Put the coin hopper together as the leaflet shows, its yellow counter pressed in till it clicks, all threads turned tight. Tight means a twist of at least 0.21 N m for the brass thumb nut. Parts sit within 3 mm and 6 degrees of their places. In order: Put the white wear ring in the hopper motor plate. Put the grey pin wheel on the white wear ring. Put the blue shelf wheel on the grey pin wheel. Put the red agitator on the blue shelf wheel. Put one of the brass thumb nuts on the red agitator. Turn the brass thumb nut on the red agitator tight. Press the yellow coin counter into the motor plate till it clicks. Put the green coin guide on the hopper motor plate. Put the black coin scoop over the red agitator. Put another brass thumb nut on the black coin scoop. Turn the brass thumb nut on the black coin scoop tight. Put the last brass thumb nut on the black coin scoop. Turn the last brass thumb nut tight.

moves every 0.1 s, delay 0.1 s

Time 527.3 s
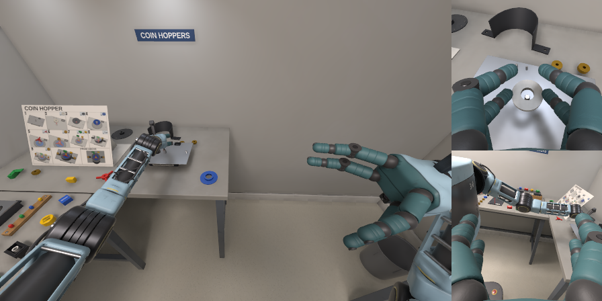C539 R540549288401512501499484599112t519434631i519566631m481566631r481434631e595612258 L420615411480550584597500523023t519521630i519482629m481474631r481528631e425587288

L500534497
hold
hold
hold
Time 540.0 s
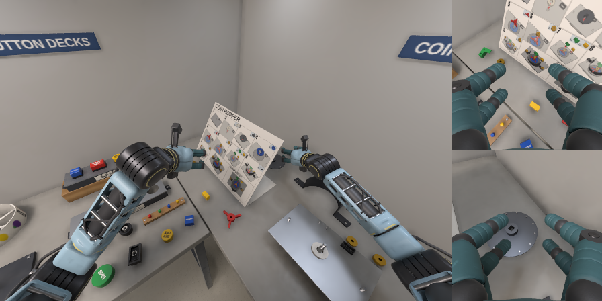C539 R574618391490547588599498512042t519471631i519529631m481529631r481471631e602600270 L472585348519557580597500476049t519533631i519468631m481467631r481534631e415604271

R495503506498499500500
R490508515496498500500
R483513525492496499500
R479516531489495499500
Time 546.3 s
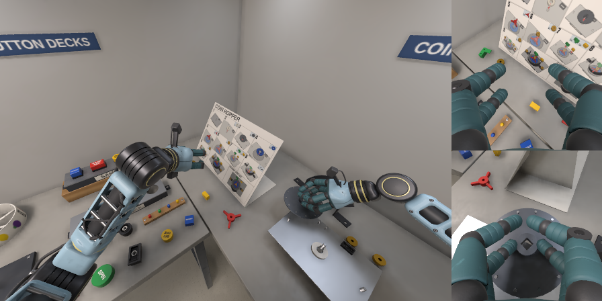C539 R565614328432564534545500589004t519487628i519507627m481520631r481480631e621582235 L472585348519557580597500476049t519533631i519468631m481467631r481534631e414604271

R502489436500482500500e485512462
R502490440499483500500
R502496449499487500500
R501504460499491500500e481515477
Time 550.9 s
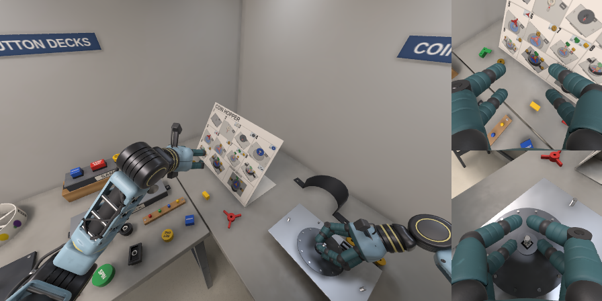C539 R568624296423562512515500599004t519487628i519508627m481520631r481480631e608595213 L472585349519557580597500476049t519533631i519468631m481467631r481534631e415604271

Rt500488502i500517503m500507500r500493500
Ri500512502m500507500r500493500
Ri500506501m500506500r500496500
Rm500505500
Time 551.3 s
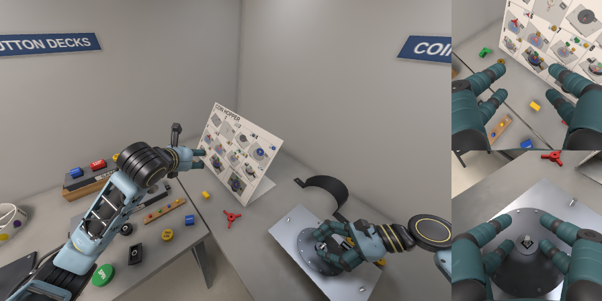C539 R568624296423562512515500599034t519474631i519525630m481525631r481474631e608595213 L472585349519557580597500476049t519533631i519468631m481467631r481534631e415604271

hold
R499493499
R499484499m500501501
R499475499m500498500
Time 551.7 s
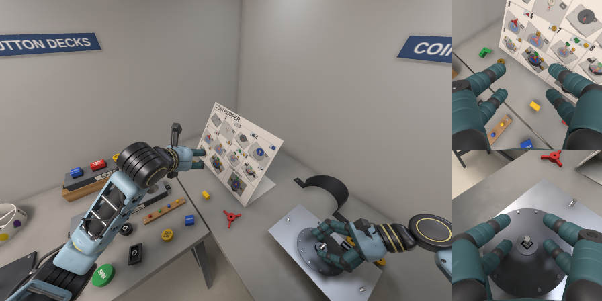C539 R568623296423562512515500599037t519473631i519527631m481530631r481473631e608595213 L472585349519557580597500476049t519533631i519468631m481467631r481534631e415604271

R499470498
R500470499
R499472499m500498500
R499481499
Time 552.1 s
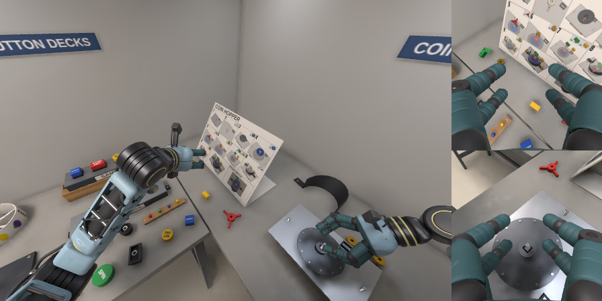C539 R568614296423562512516500599037t519473631i519527631m481528631r481473631e609594214 L472585349519557580597500476049t519533631i519468631m481467631r481534631e415604271

R499489499
hold
hold
hold
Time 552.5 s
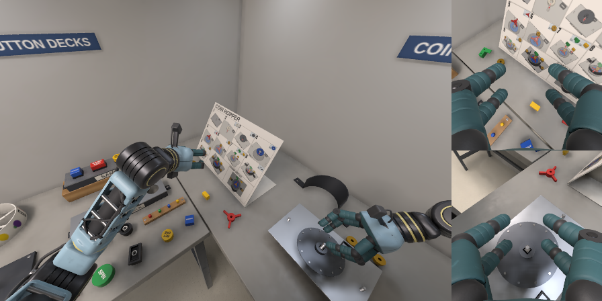C539 R568610296423562512515500599037t519473631i519527631m481527631r481473631e610593215 L472585349519557580597500476049t519533631i519468631m481467631r481534631e415604271

hold
R499496499e500495499 L499496499e500496500
R499489499e500488499 L499489499e500489500
R499480499e500480499 L499480499e500481500
R499472498e501475500 L499472498e501474502
R499468498e501473501 L499467498e501471503
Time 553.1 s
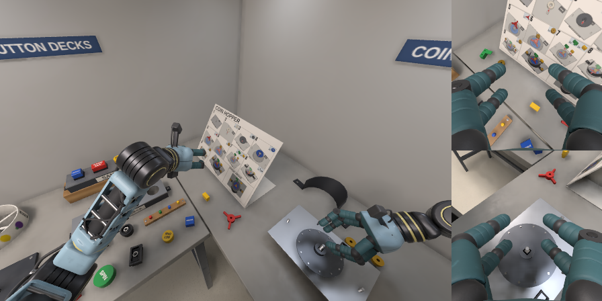C539 R568610296422562512515500599037t519473631i519527631m481527631r481473631e610593215 L472585349519557580597500476049t519533631i519468631m481467631r481534631e415604271

R499469499e501472501 L499468498e501471503
R499471499e501473501 L499471499e501473501
R499473499e500474500 L499473499e500474500
R499473499e500474500 L499474499e500474500
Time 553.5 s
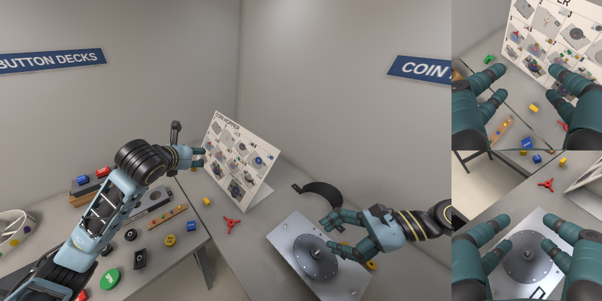C539 R568609296423562512515500599037t519473631i519527631m481527631r481473631e610593215 L472583349519557580597500476049t519533631i519468631m481467631r481534631e415603272

R499477499e500474499 L499477499e499475498
R499484499e499478499 L499485499e498481496
hold
hold
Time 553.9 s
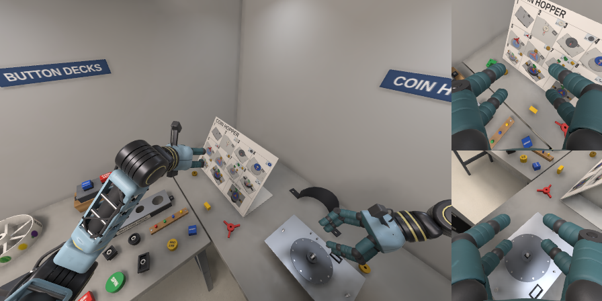C539 R568610296422562512515500599037t519473631i519527631m481527631r481473631e610593215 L472584349519557580597500476049t519533631i519468631m481467631r481534631e415604272

hold
hold
B500500499
B500501494
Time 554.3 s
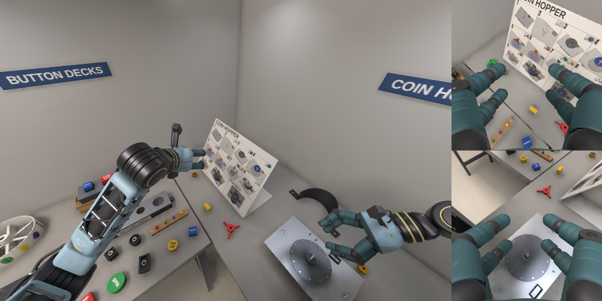C539 R568610296422562512515500599037t519473631i519527631m481527631r481473631e610593215 L472585349519557580597500476049t519533631i519468631m481467631r481534631e415604271

B501502485
B501502474
B502503463
B502504454
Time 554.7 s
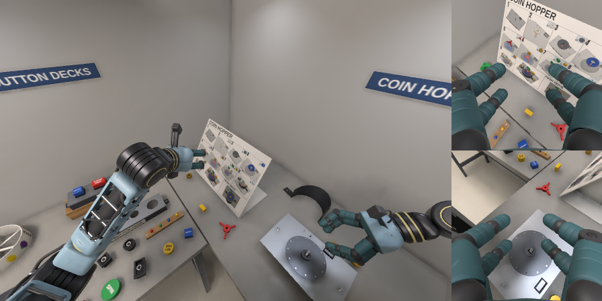C539 R568610296423562512515500599037t519473631i519527631m481527631r481473631e611593216 L472585349519557580597500476049t519533631i519468631m481467631r481534631e414604270

B502505446
B503506439
B503507433
B503507428
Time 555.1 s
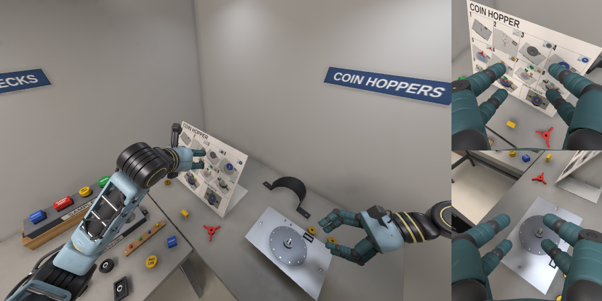C539 R568610296422562512515500599037t519473631i519527631m481527631r481473631e610593218 L472585349519557580597500476049t519533631i519468631m481467631r481534631e414604269

B503507424
B504507422
R500500499 B504507422
B504507423
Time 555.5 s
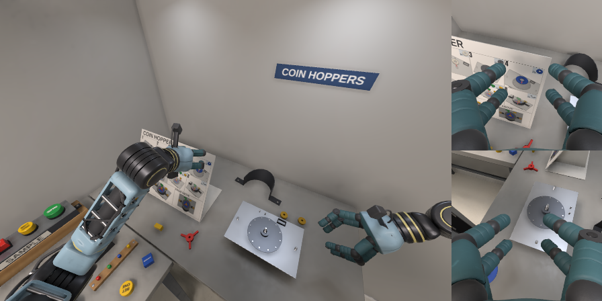C539 R568610296422562512515500599037t519473631i519527631m481527631r481473631e610593218 L472585349519557580597500476049t519533631i519468631m481467631r481534631e414604269

B503507424
B503507428
B503507433
B503506439
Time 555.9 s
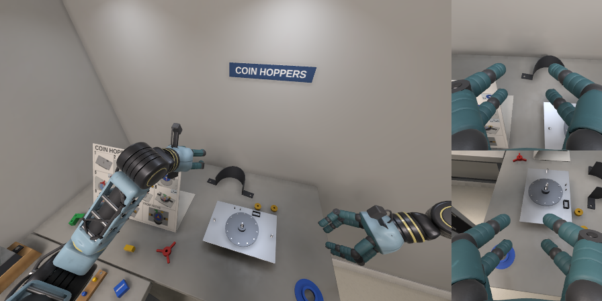C539 R568610296422562512515500599037t519473631i519527631m481527631r481473631e610593217 L472585349519557580597500476049t519533631i519468631m481467631r481534631e414604269

B503505447
L499499499 B502504455
B501503464
B501502474
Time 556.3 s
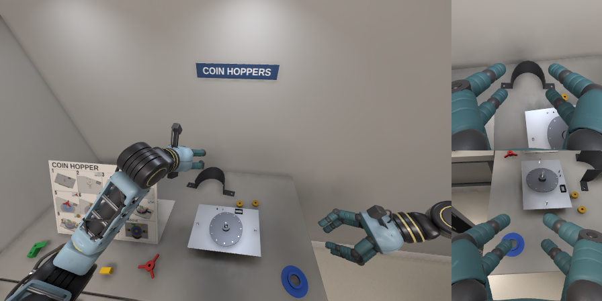C539 R568610296422562512515500599037t519473631i519527631m481527631r481473631e610593216 L472585349519558580597500476049t519533631i519468631m481467631r481534631e414604270

B501502484
hold
hold
hold
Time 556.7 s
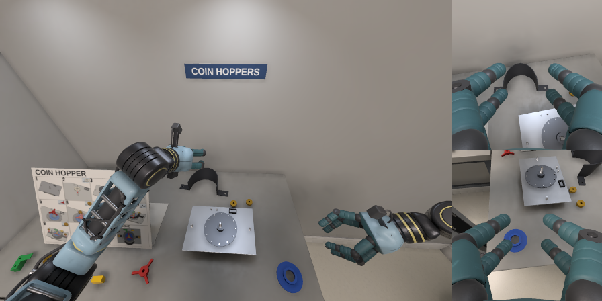C539 R568610296422562512515500599037t519473631i519527631m481527631r481473631e610593215 L472585349519557580597500476049t519533631i519468631m481467631r481534631e415604271

hold
L501500497t500501500i500498500m500499500r500501500
L508506492500502500500t500502500i500497500m500498500
L516514486500504500500
